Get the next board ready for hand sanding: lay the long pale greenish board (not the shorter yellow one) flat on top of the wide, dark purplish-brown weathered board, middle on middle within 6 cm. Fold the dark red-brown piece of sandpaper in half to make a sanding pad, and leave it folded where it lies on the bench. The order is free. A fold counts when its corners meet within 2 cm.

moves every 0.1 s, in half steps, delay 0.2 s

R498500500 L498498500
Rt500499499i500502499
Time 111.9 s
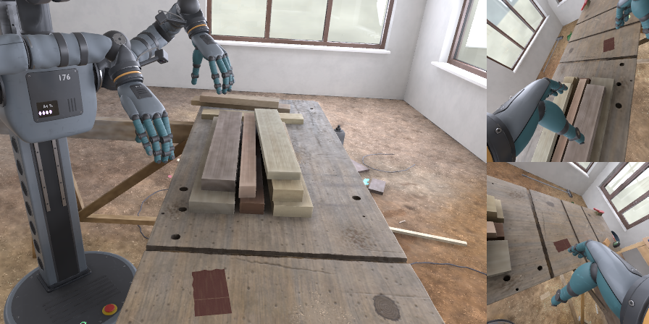C525 R455582441500600500570500428096t515488623i521606624m504606625r487607622l472604602e384536417 L478566514500600500430500571096t515512623i521394624m504394625r487393622l472396602e434541587

Rt500492497i500509496m500505498r500503499 L496500500
R496498500t498485492i500516491m500513492r500510495l499505497 L496500500
Rt499480487i500522485m500518487r500513491l499511492
Rt499483487i500515488m500518486r500520485l498518484
Ri500510490r500514488l499513487
Rt501496495i500505494m500507495r500510492
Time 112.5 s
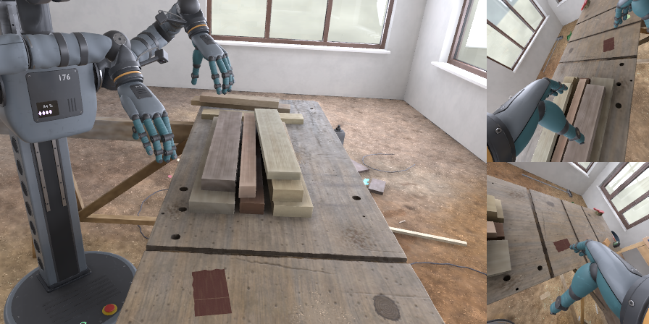C525 R455582441500600500570500428096t514470614i521623615m504621616r487617615l471612597e384536417 L478566514500600500430500571096t515512623i521394624m504394625r487393622l472396602e434541587

Rl499504495
Ri500499500m500500501r500501500l500502498
R505514490t500505506i500493507m500493506r500494506l501495505
R517534475t500512510i500489510m500487510r500488510l502495505
R528554462502502500500t500512509i500489509m500488509r500488509l501495505
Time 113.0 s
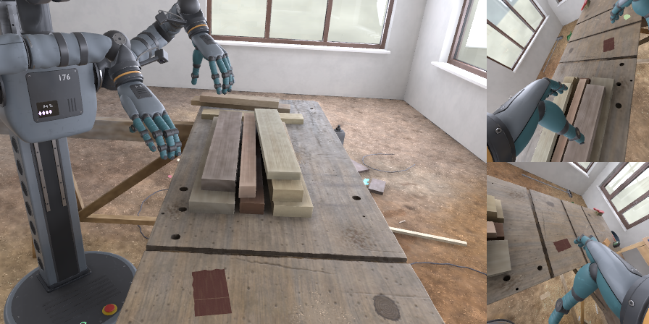C525 R456582441500600500570500429096t515464607i521628608m504630609r487630605l470622587e384536417 L478566514500600500430500571096t515512623i521394624m504394625r487393622l472396602e434541587

R535568452502504502500t500509505m500494504r500493504l500496503
R541576447t500503502i500496502m500499500r500497502
R541578447502502500500t500509504i500490504m500496501
R541578447502502500500t500496498i500499500m500499501
R541578445502502500500t500498499i500502499
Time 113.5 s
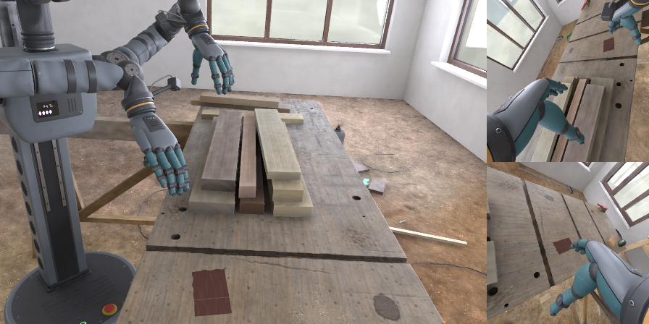C525 R465600428498600502568503427096t515477617i521616618m504618618r487618615l472614595e388548416 L478566514500600500430500571096t515512623i521394624m504394625r487393622l472396602e434541587

R541576445500504500500t500503501i500500499m500499501
R541574447t501519506i500491503m500494501e532564528
R537564456500502498500t500501500i500501500m500499500e526574533
R528552464502502500500t500494497i500505498m500502499e526562539
R515534477t500489496m500504499
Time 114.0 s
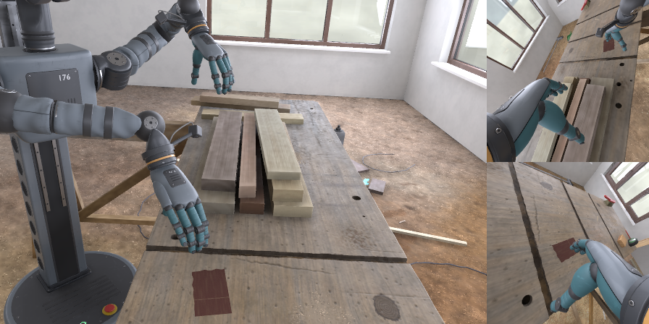C525 R477621414497600503567505426096t515488621i521609620m504613620r487617616l471614595e395565422 L478566514500600500430500571096t515512623i521394624m504394625r487393622l472396602e433541588

R504512492i500503499
hold
hold
hold
hold
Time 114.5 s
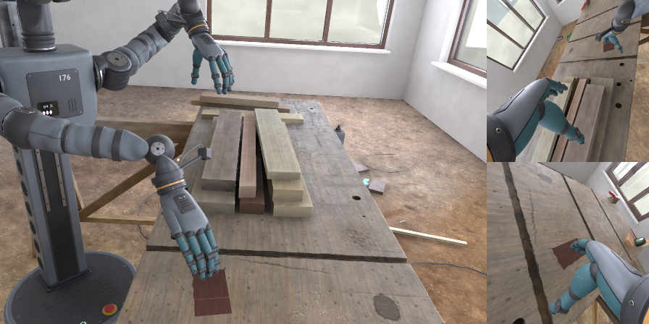C525 R480627410497600504566505425096t515478617i521616618m504616619r487617616l471614595e398569425 L478566514500600500430500571096t515512623i521394624m504394625r487393622l472396602e433541588

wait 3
R494510502
R492522504
R492530504
R494530504
R494526504
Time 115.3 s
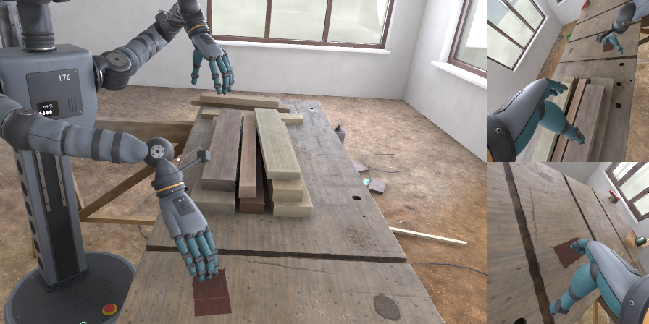C525 R480632410497600504566505425096t515478617i521616618m504617619r487617616l471614595e397571425 L478566514500600500430500571096t515512623i521394624m504394625r487393622l472396602e433541588

R496520502
R496512500
hold
hold
hold
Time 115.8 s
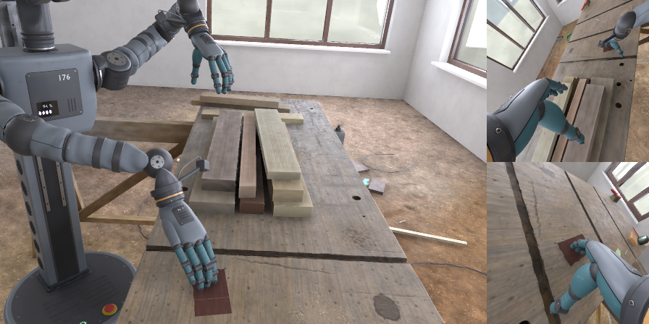C525 R480635411498600503566503425096t515478617i521616618m503616618r487617616l471614595e397573426 L478566514500600500430500571096t515512623i521394624m504394625r487393622l472396602e434541587

R484510503504494502500m501502501
R470510504504486502500e472510464
R460508504504480504500e461516456
R456506505504478504500m500497503
R452504505504476504500m499493504
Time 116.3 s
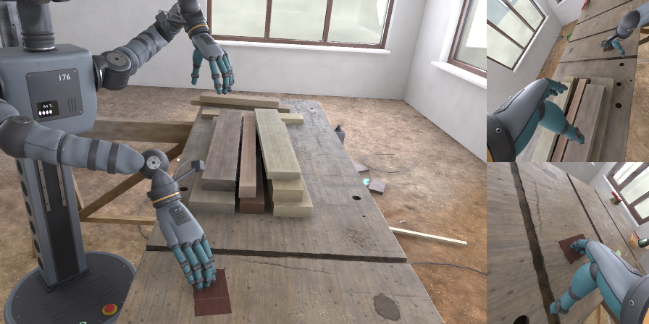C525 R477636411498600502571503430096t515478617i521617618m505622617r487617616l471614595e392574419 L478566514500600500430500571096t515512623i521394624m504394625r487393622l472396602e434541587

R450504507502476504500i500497501m499491504
R452506507502476504500m498488504
R454506507504476504500m499487504
R452506507504476504500m499486504
R452506507502478504500m499486504
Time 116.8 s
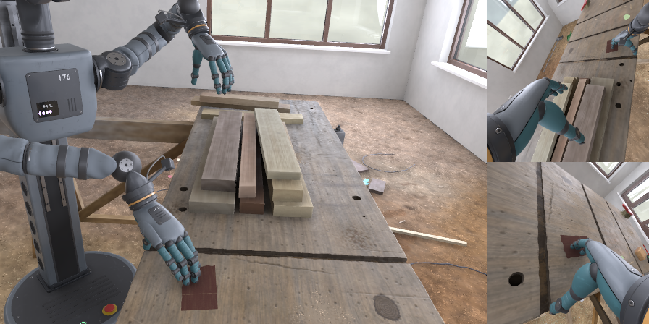C525 R465635412498600501587503450096t515477617i521616618m504623618r487617616l471614595e379574408 L478566514500600500430500571096t515512623i521394624m504394625r487393622l472396602e434541587

R458506506502480504500m500485504
R466506504502484506500i500501500m500486503
R478504503m501486503
R488498503
R492486502502500504500
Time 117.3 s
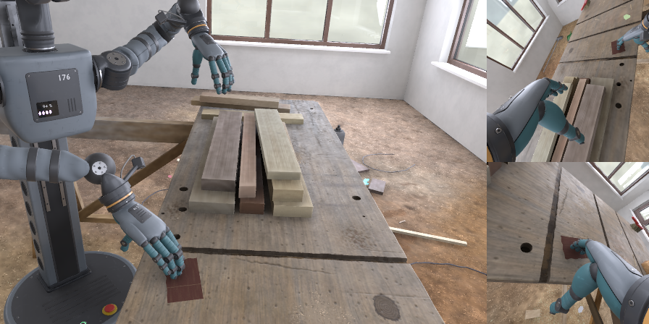C525 R457635413497600501593503464096t515478617i521616618m503617619r487617616l471614595e371573404 L478566514500600500430500571096t515512623i521394624m504394625r487393622l472396602e434541588

R498472500502502502500
R513466491500512500500m500503500
R527472486498524498500m500509498
R533484482498530498500m500510498
R535492480498530498500
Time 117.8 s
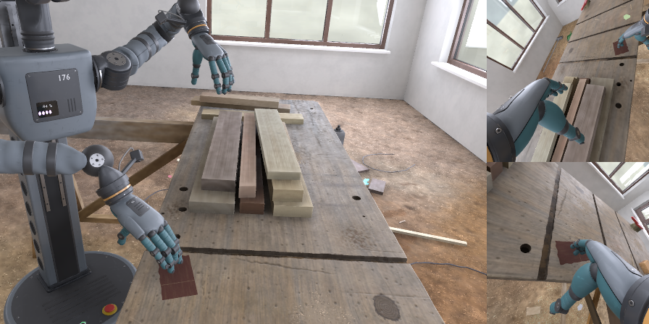C525 R459630412496600501591504458096t515478617i521616618m504608621r487617616l471614595e374570405 L478566514500600500430500571096t515512623i521394624m504394625r487393622l472396602e434541587

R535494480498532496500
R535494480498532496500
R537496480498530496500
R535496480498530496500
R529496482498526498500
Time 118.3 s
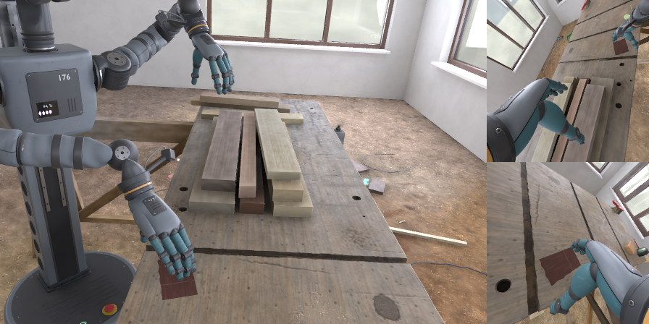C525 R469628406499600501574501433096t515478617i521616618m504617619r487617616l471614595e386570412 L478566514500600500430500571096t515512623i521394624m504394625r487393622l472396602e433541588

R521496487498520498500
R510498493498512498500
hold
hold
hold
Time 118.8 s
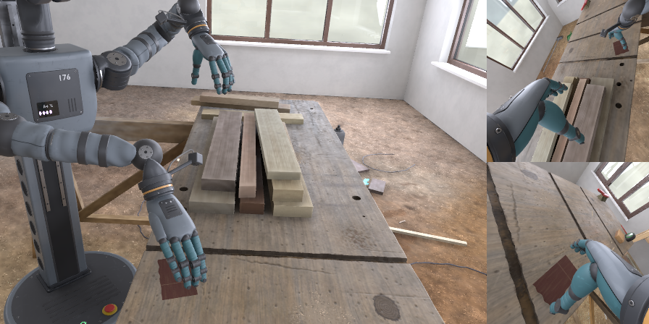C525 R476627403500600499561499420096t515478617i521616618m504617619r487617616l471614595e392570419 L478566514500600500430500571096t515512623i521394624m504394625r487393622l472396602e433541588

hold
R496506500500512498500
R494512500500524498500
R492516500500530500500
R490516499500532500500
R488520499500534500500
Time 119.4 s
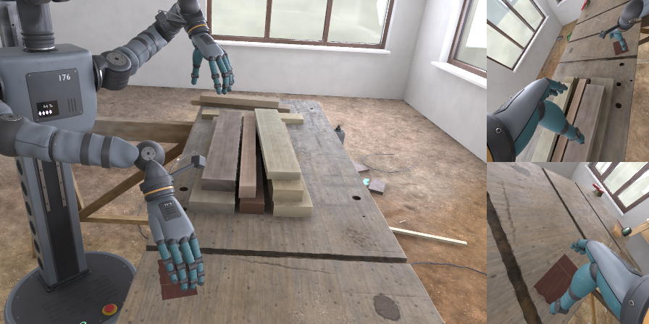C525 R475629402501600499551499414096t515478617i521616618m504617619r487617616l471614595e395572422 L478566514500600500430500571096t515512623i521394624m504394625r487393622l472396602e433541588

R490522499500532500500
R492524500500520500500
R494524500500508500500
R496516500
hold
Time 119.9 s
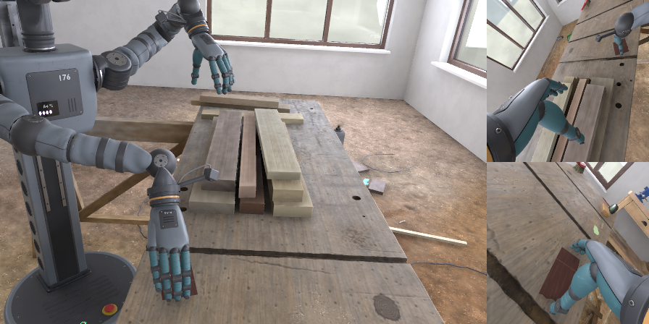C525 R474635402500600499527499404096t515478617i521616618m504617619r487617616l471614595e399575429 L478566514500600500430500571096t515512623i521394624m504394625r487393622l472396602e433541588

hold
R496502500t500503502i500496503m500498502r500497502l500498502
R496498500t500509505i500490506m500492505r500491505l500493506
R496496500t500512506i500486507m500488506r500487506l501490508
Ri500484505m500486505r500487504l501489507
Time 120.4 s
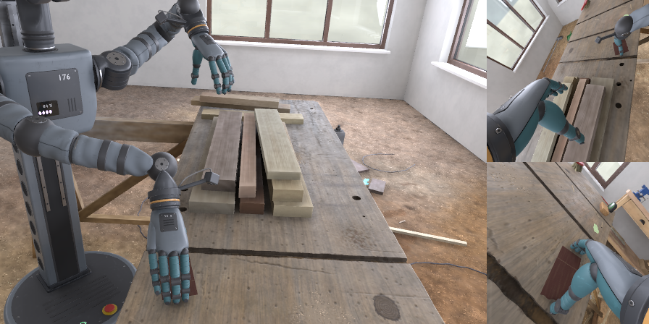C525 R474636402501600498527498404096t515478618i521615620m504616620r487616617l471613596e399575430 L478566514500600500430500571096t515512623i521394624m504394625r487393622l472396602e434541587

R494500502t500512504i500486502m500486503r500489501l501491506
R494502504t500513503m500487502r500495500l500493504
R496502502r500495500
R496502502r500496500l500497501
R496502502t500506500m500494500
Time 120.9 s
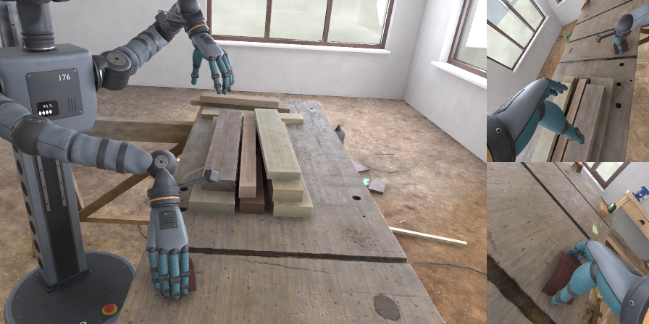C525 R474634402501600498527498404092t515492624i521595625m504603625r488599621l472598606e399574429 L478566514500600500430500571096t515512623i521394624m504394625r487393622l472396602e434541587

Rm500494500
R496500502m500494500
Rt501517502i500490501m500495501r500495500l500496502
R496498500502500500500t502530501i500482501m500492501r500493500l500495503
R496496500t501525500i500486500l500495502
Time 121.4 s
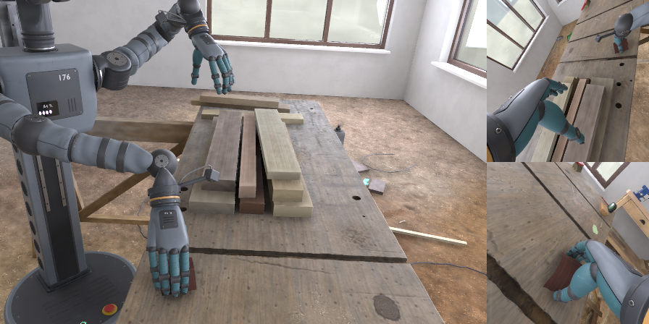C525 R474634402501600499527499404084t514497624i521595625m504597625r488595621l472596606e399574429 L478566514500600500430500571096t515512623i521394624m504394625r487393622l472396602e434541587

R496496498t501513499i500494499r500495500l500495502
R496496498t500506498i500493499m500490499r500492500l500492500
R496494500t500501499r500487500l500489500
Rt500499500i500495500r500489500l500490499
Rt500498500i500497500m500496500r500491500l500493500
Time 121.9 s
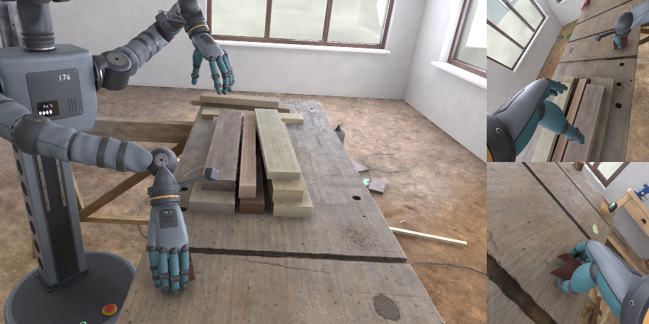C525 R474633402500600500527500404044t516522624i521577625m504585625r488584621l473584610e399573428 L478566514500600500430500571096t515512623i521394624m504394625r487393622l472396602e434541587

Rr500494500l500496500
Rt500499500l500497500
Rm500499500l500498500
Rm500499500r500499500l500498500
Rt500506500i500492500m500493500r500493500l500509500
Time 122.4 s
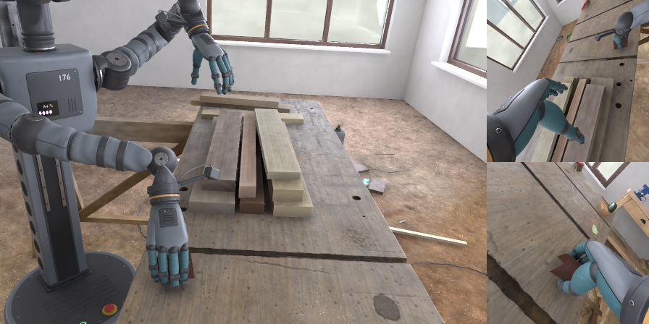C525 R474633402500600500527500404041t516520624i521572625m504579625r488571621l472573609e399573428 L478566514500600500430500571096t515512623i521394624m504394625r487393622l472396602e433541588

Rt501518501i501492501m499492503r499491501
Ri501492501m499492503r499491501
Ri500492500m500491502r500490500
Ri499491499m501488499
Rm501487498
Rm500490498
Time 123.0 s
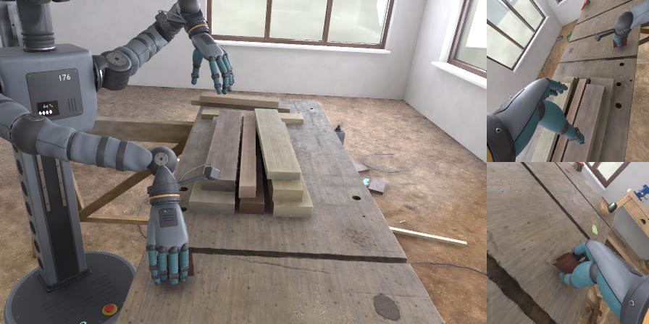C525 R474633402500600500527500404013t517536625i522561626m503568628r487559622l472582609e399573428 L478566514500600500430500571096t515512623i521394624m504394625r487393622l472396602e433541588

Ri500498500
hold
hold
hold
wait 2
Rt499485499i500508500m501509499r501508499l502500501
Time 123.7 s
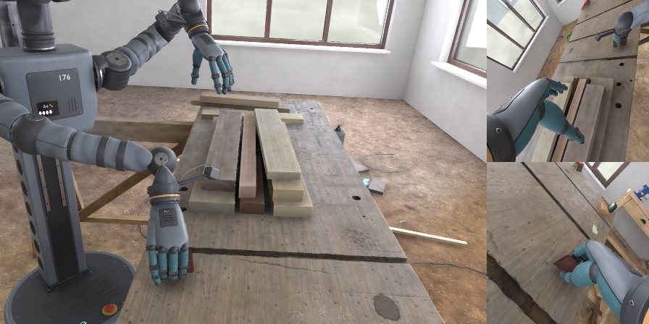C525 R474633402500600500527500404003t517537625i521556625m504556625r487556622l472582609e399573428 L478566514500600500430500571096t515512623i521394624m504394625r487393622l472396602e433541588

Rt498478500i499508500r501510500
Rt497474500i499509501m501510500r501512501l501502500
Rt497479499i500512501m500512501r500514502l500505499
Rt498487499i500512501m500513501r500514501
Ri500512500m500513501r500513500
Ri500512500m500513500r499512499l499503499
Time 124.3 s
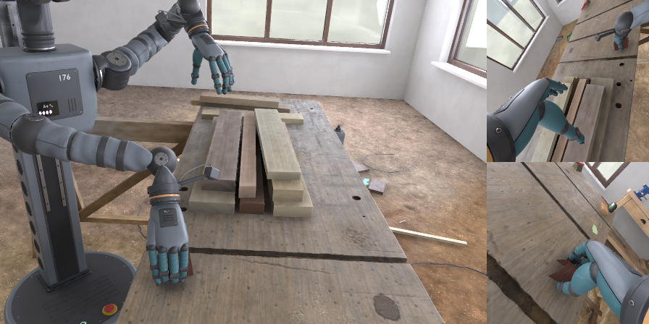C525 R474633402500600500527500404046t513509625i520569626m504570625r488572623l474586610e399573428 L478566514500600500430500571096t515512623i521394624m504394625r487393622l472396602e433541588

Ri501512499m500513499r499511499
Ri501511499
hold
Rl500499501
hold
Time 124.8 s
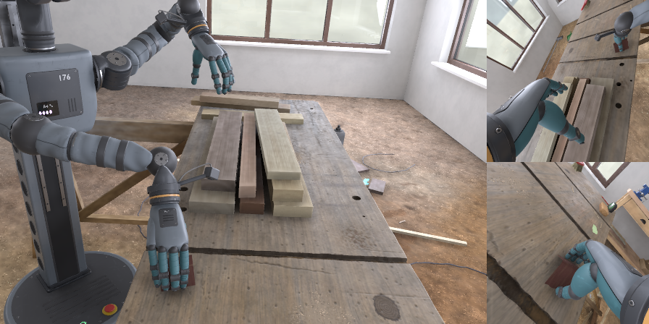C525 R474633402500600500527500404069t513505624i521588626m504589625r487589622l473590608e399573428 L478566514500600500430500571096t515512623i521394624m504394625r487393622l472396602e433541588

R496496500l500501500
R496486500500498500500
R494476502500496500500
R492474504502496500500
R492476504502496500500
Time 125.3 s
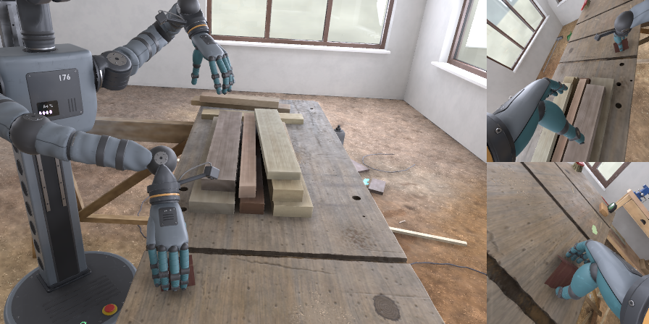C525 R474631402500600500528499404070t513505624i521589626m504590625r487590622l472591609e398572427 L478566514500600500430500571096t515512623i521394624m504394625r487393622l472396602e433541588

R494484502
R496494500
hold
hold
Rt502509500i500493500m500492500r500493500l498501499
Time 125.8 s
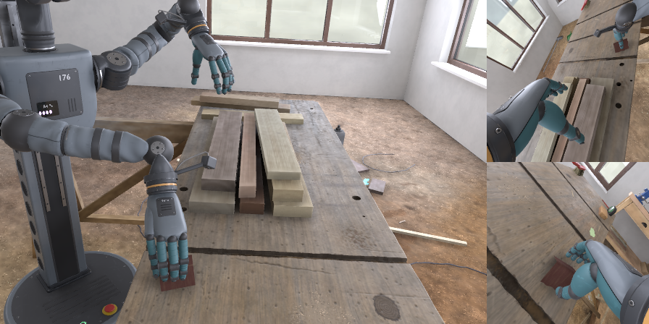C525 R473627403500600500530500405070t513505624i521589625m504590625r487590622l472591609e397570425 L478566514500600500430500571096t515512623i521394624m504394625r487393622l472396602e433541588

Rt504524500i500485500m499489501r499485500l498502499
Rt504526500i501488501m499490502r499487501
Rt502519500i500490501m499490502r499488501l498505498
Ri500490501m500489501r501488500
Ri499488499m500488499r501487499
Ri499488499m501487498
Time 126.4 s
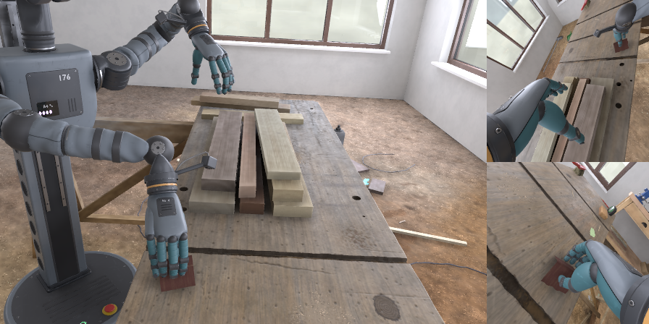C525 R473627403500600500530500405029t517531624i522574627m503576627r486573623l471590609e397570425 L478566514500600500430500571096t515512623i521394624m504394625r487393622l472396602e433541588

hold
hold
hold
Rr500499500
hold
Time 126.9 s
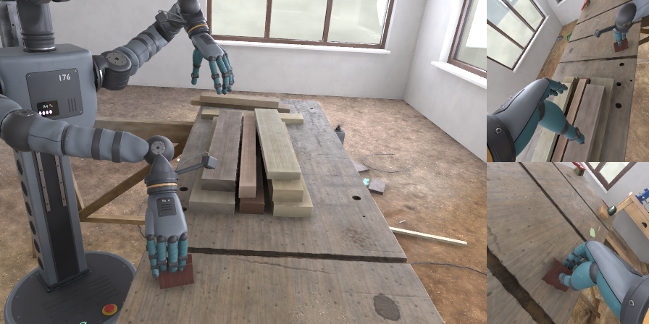C525 R473627403500600500530500405015t516532625i521562626m504561625r487561622l470592608e397570425 L478566514500600500430500571096t515512623i521394624m504394625r487393622l472396602e433541588

R496496500
R496490500
R496482500
hold
hold
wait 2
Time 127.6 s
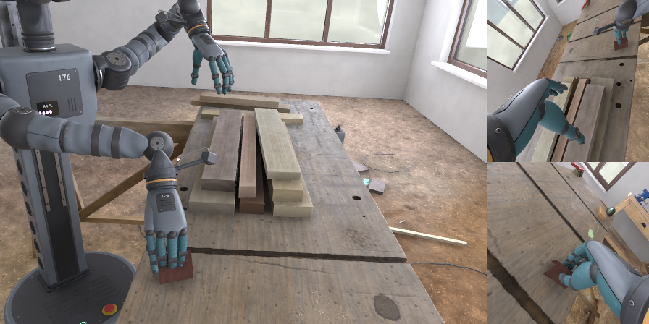C525 R473625403500600500530500405014t516532625i521561626m504561625r487561622l470592608e397569424 L478566514500600500430500571096t515512623i521394624m504394625r487393622l472396602e433541588

R498498500t501507500i500494500m500493500r500494500l500502499
Ri500493500
Rl499503499
hold
Rl499503499
Rl501500500
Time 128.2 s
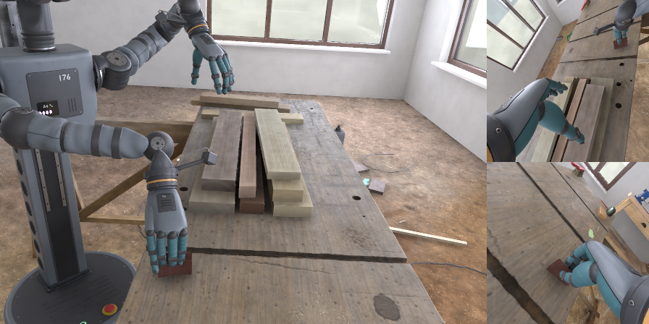C525 R473625403500600501530500405002t517538625i521555626m504555625r487555622l470593608e397569424 L478566514500600500430500571096t515512623i521394624m504394625r487393622l472396602e433541588

Rl501499500
hold
hold
R504498498494496496500l499503499
R512498493486490495500
R517496491482486493500
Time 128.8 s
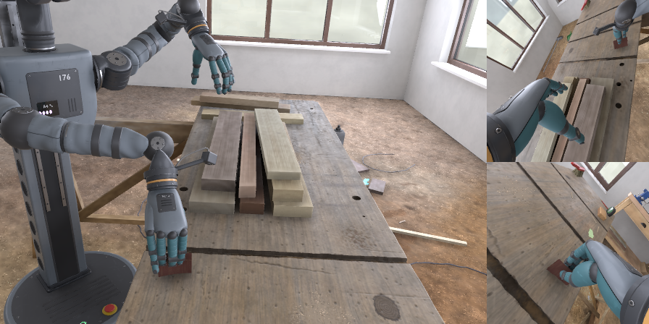C525 R474625403501600499531498405002t517538625i521555626m504555625r487555622l471590609e397569424 L478566514500600500430500571096t515512623i521394624m504394625r487393622l472396602e433541588

R521496489479482489500l500501500
R525498486477482487500
R527500482477482487500l500499500
R531500482477480487500l500498500
R533502478477480487500l501497501
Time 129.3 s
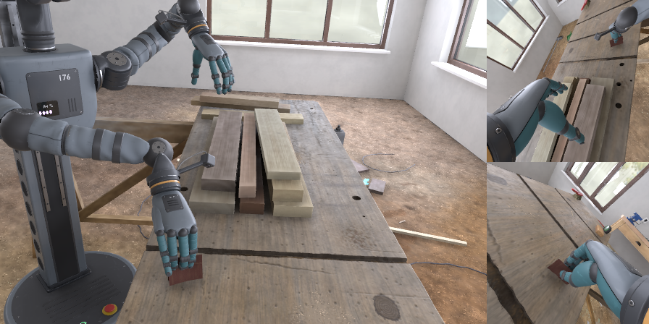C525 R480624399510598482543479412002t517538625i521555626m504554625r487555622l470593608e397570425 L478566514500600500430500571096t515512623i521394624m504394625r487393622l472396602e433541588

R531506478479480487500l502494501
R525510482483484487500
R515512491487490491500
R504514500490494493500l501496500
hold
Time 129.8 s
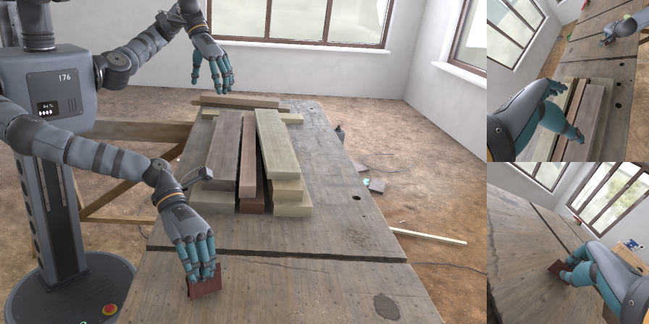C525 R489626393525591467554458427002t517538625i521555626m504554625r487555622l472586609e398575428 L478566514500600500430500571096t515512623i521394624m504394625r487393622l472396602e433541588

R494502500
hold
hold
hold
hold
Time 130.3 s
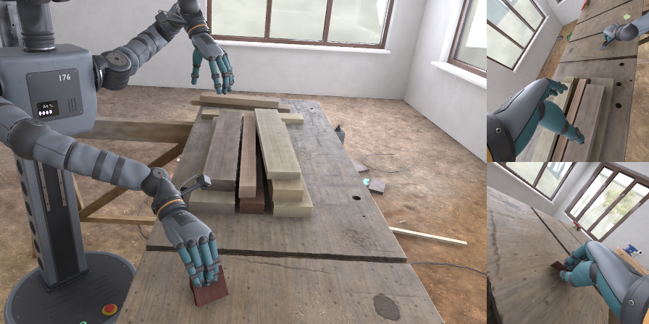C525 R490628393528589464554454429002t517538625i521555626m504554625r487555622l473583609e398576427 L478566514500600500430500571096t515512623i521394624m504394625r487393622l472396602e433541588

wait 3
Rt498484499i500508500m500509499r501508499l502504500
Rt497477500r501510500
Rt495462500i499511501m500511501r501514503l501505499
Rt496472500i500515502m500514502r500517503l499506499
Rt497480499i500515502m500514503r500516502
Ri500514500m500514501r500513500l499505499
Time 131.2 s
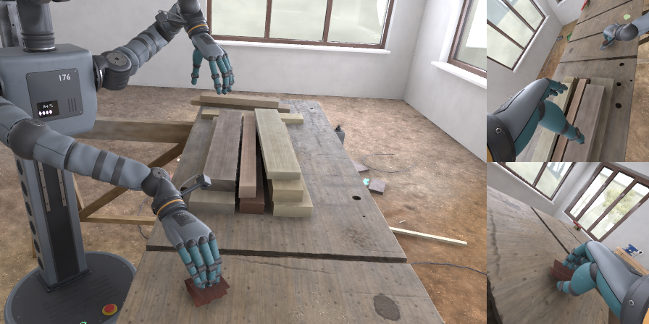C525 R490628393528589464554454429055t512501625i520571628m504570626r488574624l473591608e398576427 L478566514500600500430500571096t515512623i521394624m504394625r487393622l472396602e433541588

Ri500513499m500513500r500513499l499505498
Ri500512499m500513499r499513498
Ri501514498m500513499r499512498
Ri501511499m500511499r499508498
Ri500507499r500504499
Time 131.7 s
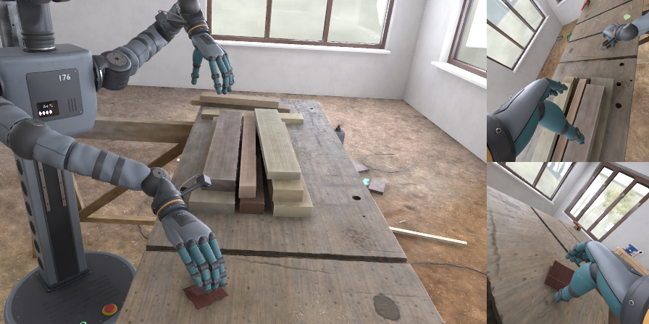C525 R490628393528589464554454429079t511495624i521589627m504589626r488592623l472596607e398576427 L478566514500600500430500571096t515512623i521394624m504394625r487393622l472396602e433541588

hold
R494498502502500500500
R493494512508500506500
R491490523517500513500
R490488533523500517500
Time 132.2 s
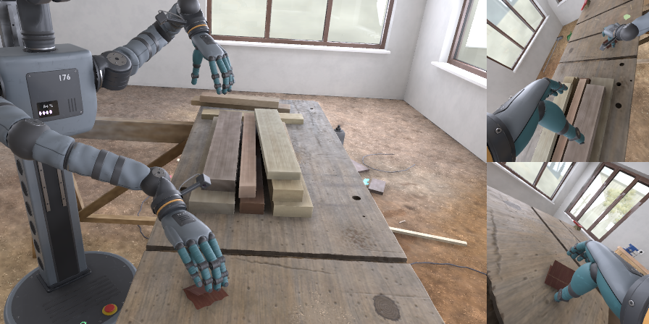C525 R489628394526591467555457428086t511495624i521596626m504596626r488596622l472596607e398575427 L478566514500600500430500571096t515512623i521394624m504394625r487393622l472396602e433541588

R486488537527500518500
R482492535531498516500
R478498529535498512500
R473502526535498510500
R475506524533498510500
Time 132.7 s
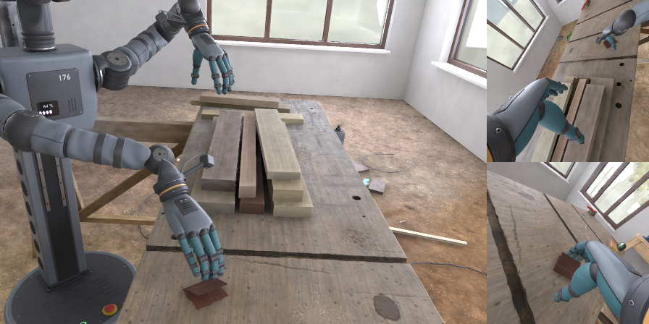C525 R485626404512599493560487421086t511495624i521596626m504596626r488596622l472596607e397570425 L478566514500600500430500571096t515512623i521394624m504394625r487393622l472396602e433541588

R481520517522498507500
R489534511512500503500
R494534506506500502500
R496524502
R496512500
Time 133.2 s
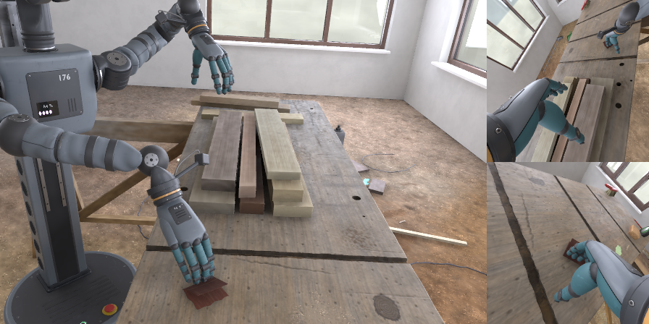C525 R482632409507599512561505421086t511495624i521596626m504596626r488596622l472596607e396573423 L478566514500600500430500571096t515512623i521394624m504394625r487393622l472396602e433541588

hold
R496504500
R496496500
R494488500
R492482498
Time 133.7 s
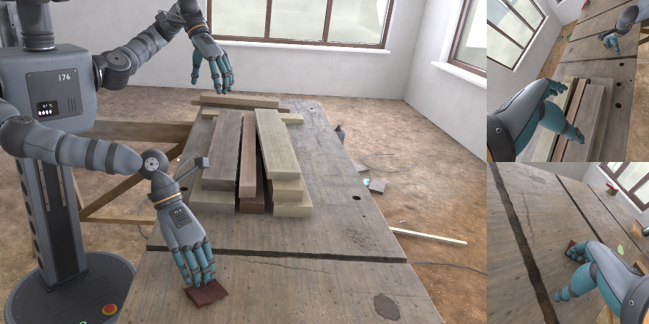C525 R482633409507599511561505421086t511495624i521596626m504596625r488596622l472596607e396573424 L478566514500600500430500571096t515512623i521394624m504394625r487393622l472396602e434541587

R483486491e487502485
R475498483
R479514485
R490522495
R496516500
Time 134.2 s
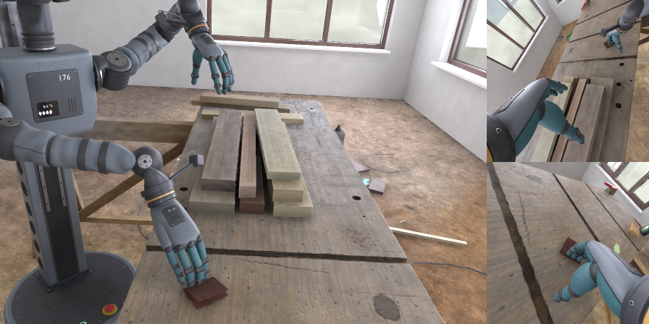C525 R478632406507599512561505421086t511495624i521596626m504596626r488596622l472596607e392573419 L478566514500600500430500571096t515512623i521394624m504394625r487393622l472396602e434541587

hold
R496504500
R496500500
R496494500
R494484502
